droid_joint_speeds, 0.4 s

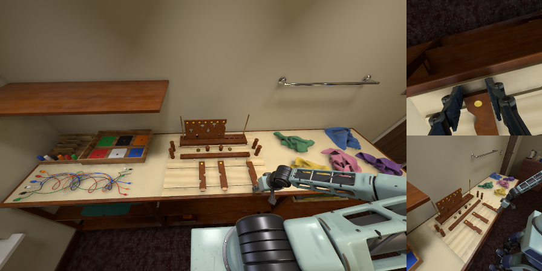R joints 90 69 49 134 -118 37 52, 324 -206 37, 22 0 -97, 0 100 0, 40. Torso joints 454. Base. Camera 1 131 813, 71 -3 -70, -4 -100 0

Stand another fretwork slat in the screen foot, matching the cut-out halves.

[0.01, -0.10, 0.05, 0.04, 0.11, -0.03, -0.03, 0.77, 0.000, 0.000, 0.000, 0.000]
